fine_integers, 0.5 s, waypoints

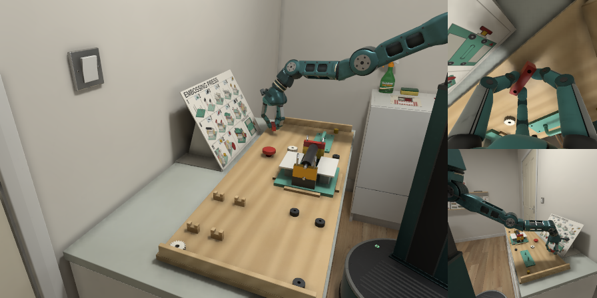R 287 -574 55, -1 0 -100, -76 65 0, 26, tips 0 -14 154, 22 12 153, -22 13 153. Base. Camera 1235 307 528, -55 -72 -42, -79 61 -1
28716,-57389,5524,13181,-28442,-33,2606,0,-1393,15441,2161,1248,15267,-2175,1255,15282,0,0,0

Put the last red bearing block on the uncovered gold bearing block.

28719,-57398,18165,13184,-28443,-71,1146,0,1045,14025,1322,783,14928,-1364,778,14984,-2,0,-3
